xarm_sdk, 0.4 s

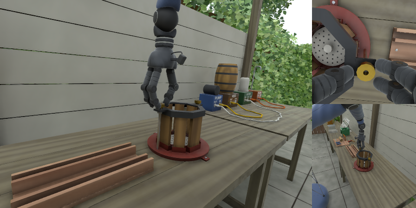R 549 -585 191, 0 0 -100, 52 86 0, 30, tips 0 -27 176, 15 26 178, -15 26 178. Base. Camera 409 -43 297, 27 -94 -20, -96 -29 6
arm.set_servo_cartesian([549.4, -584.7, 190.5, -179.9, -0.1, 148.9])
arm.set_gripper_position(169)
arm.move_thumb(0.0, -27.1, 176.3)
arm.move_index(15.2, 25.8, 177.8)
arm.move_middle(-15.2, 25.7, 177.9)
base.move(0.0, 0.0, 0.0)

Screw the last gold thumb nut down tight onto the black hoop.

arm.set_servo_cartesian([552.1, -583.9, 190.5, -180.0, -0.3, 191.1])
arm.set_gripper_position(171)
arm.move_thumb(0.0, -26.9, 176.3)
arm.move_index(15.2, 26.1, 177.9)
arm.move_middle(-15.2, 25.8, 177.8)
base.move(0.1, 0.0, 0.0)
